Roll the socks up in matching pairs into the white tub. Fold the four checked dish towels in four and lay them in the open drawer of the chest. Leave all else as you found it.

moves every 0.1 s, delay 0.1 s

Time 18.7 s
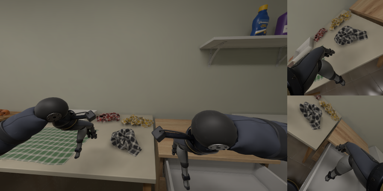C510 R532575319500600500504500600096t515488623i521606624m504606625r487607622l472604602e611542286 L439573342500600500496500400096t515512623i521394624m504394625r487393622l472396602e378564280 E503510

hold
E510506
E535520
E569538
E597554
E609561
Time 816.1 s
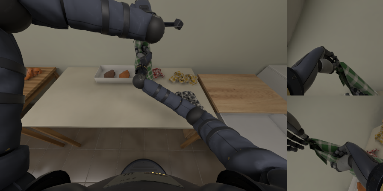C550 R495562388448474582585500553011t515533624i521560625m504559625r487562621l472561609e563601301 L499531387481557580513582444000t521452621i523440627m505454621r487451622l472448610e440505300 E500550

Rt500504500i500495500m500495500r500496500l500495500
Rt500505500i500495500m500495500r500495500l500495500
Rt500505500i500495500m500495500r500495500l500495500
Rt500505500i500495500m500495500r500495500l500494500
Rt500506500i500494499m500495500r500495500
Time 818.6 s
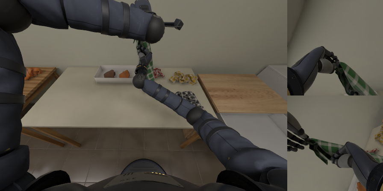C550 R495562388448474582585500553000t513543625i521549625m503549626r487547621l472549609e563601301 L499531387481557580513582444000t521452621i523440627m505454621r487451622l472448610e440505300 E500550

R504499499501499497500 L498500499500502500500
R508499499501499494500 L495500499500505500500
R511498499502499492500 L494499499500506500500
R510498498502499492500 L494499499500506500500
R511498498502499491500 L494500499500506500500
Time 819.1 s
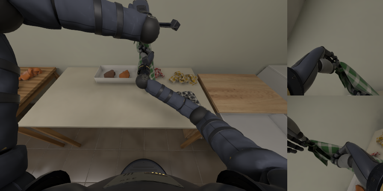C550 R497562388446477581584493554000t512543625i521549625m503549626r487547621l472549609e568601300 L498531387486557581510582443000t521452621i523440627m505454621r487451622l472448610e436504300 E500550

R511497498502499491500e516501496 L494500499500507500500
R512496499502498491500e514505494 L493500499500507500500
R512497499502498490500e513507492 L492499499500507500500
R513496498502499490500e513505492 L492500499500508500500
R513495498503499489500e517499495 L492500499500509500500
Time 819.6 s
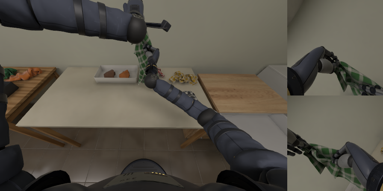C550 R504560387439485578579475556000t512544624i521549625m503550627r487547621l472549609e578602297 L494531387497557582502582443000t521452621i523440627m505454621r487451622l472448610e424505297 E500550

R511494498503498488500t508540477 L492500499500509500500
R511494499503498488500 L492500499500509500500
R510493498503498487500 L491500499500510499500e478504493
R509493498503498486500 L491500499500510499500
R506492498503498486500 L491499499500510500500
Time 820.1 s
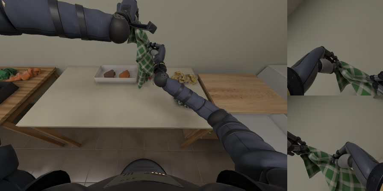C550 R510557386435495576569454556000t512544624i521549625m503550627r487547621l472549609e589597296 L490531386512557581492582443000t521452621i523440627m505454621r487451622l472448610e412507294 E500550

R505492498503499486500 L491500499500509500500
R504491498503498485500e519480502 L490500499500509500500
R503490498503498484500e520477502 L491501499500509500500
R503488498503498484500e518477502 L491500499500509500500
R503487498503498484500e516477502 L491500498500509500500
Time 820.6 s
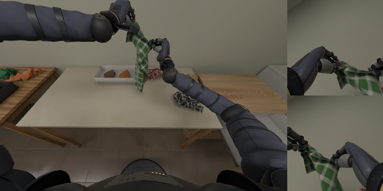C550 R512554385433508574553436555000t512544624i522549625m503550627r487547621l472549609e597589297 L487531386524558578483582445000t521452621i523440627m505454621r487451622l472448610e404511291 E500550

R503486498503498485500e516474502 L491500498500509499500
R503486498503498485500 L492501499500509499500
R502486498503498484500 L492501499500509500500
R502485498503498485500 L492501499500508500500
R502484497503498486500 L492501499500508500500
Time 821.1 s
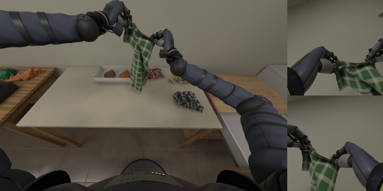C550 R513546384435524572528419552000t512545624i522549625m503551627r487547621l472549609e606573298 L482532385538558572473582449000t521452621i523440627m505454621r487451622l472448610e394518288 E500550

R501484498503498486500 L492500499500508500500
R501485498503498486500 L493500498500508500500
R501485498502498487500 L494501499500507500500
R501485498502498488500 L494501499500507499500
R501485498502498488500e506470498 L494501499500507499500
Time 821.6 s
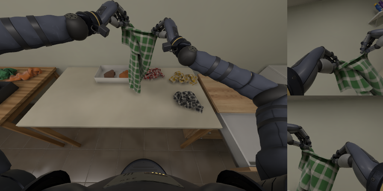C550 R514539383440536572505413548000t512545624i522549625m503551627r487547621l472549609e610559298 L479532384547558566466582453000t521452621i523440627m505454621r487451622l472448610e389524286 E500550

R500486498502498489500e505472497 L494501499500506500500
R501486499502499490500e503473497 L495501499500505500500
R501487499502499490500e502475497 L495500499500505500500
R501488499502499491500e502476496 L495501499500505500500
R501488499502499491500 L495500500501505500500
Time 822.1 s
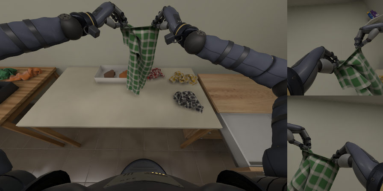C550 R514532382446545571486412545000t512545624i522550625m503551627r487547621l472549609e612545296 L477533383555558561462582457000t521452621i523440627m505455621r487451622l472448610e387529286 E500550

R502488499502499492500 L495501500500504500500
R502488499502500492500 L494501500500504500500
R503489499501500493500 L494501499500504500500
R503492500501500495500 L495501500t499472483
hold
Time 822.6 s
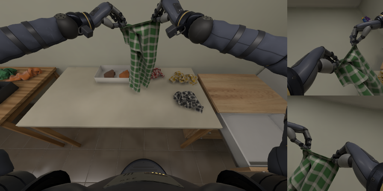C550 R514527381451549572474413542000t512545624i522550626m503551627r487547621l472549609e612535295 L476533382560557556458582460000t522451621i523439627m505455620r487451622l472448610e386532286 E500550

hold
hold
L500500500500500500500
hold
hold
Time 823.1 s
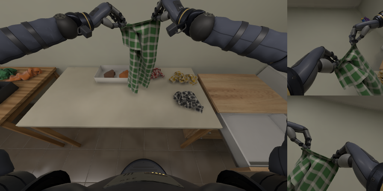C550 R514526381452550572472413541000t512545624i522550626m503551627r487547621l472549609e611534294 L476533382560557555458582461000t522451621i523439627m505455620r487451622l472448610e386533287 E500550

hold
hold
Lt499476485i496526489m500499500r500499500l500499500
Lt496493495i497514494m499491503r500492500l499494500
Lt494515502i497499498m499482504r500487500l499485500
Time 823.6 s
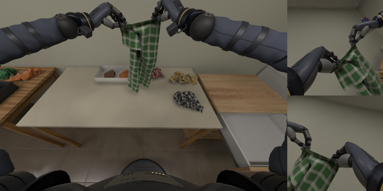C550 R514526381452550572472413541000t512545624i522550626m503551627r487547621l472549609e612534294 L476533382560557555458582461000t522451621i524439627m505455621r487450622l472448610e386533287 E500550

Lt492524503i497492498m499478504r500485500l500484500
Lt493526504i499491499m500482503
Lt497516502r500491500l501492499
Lt499505500i500497500m500497500
hold
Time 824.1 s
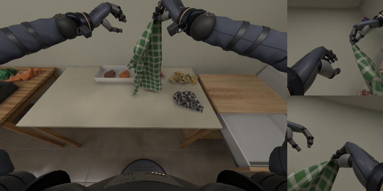C550 R515526382452550572472413541000t512545624i522550626m503551627r487547621l472549609e612534294 L476533383560557556458582460031t514476624i521431625m504430626r487433622l472431609e386533286 E500550

Lt501499500i500501500m500501500
hold
hold
hold
hold
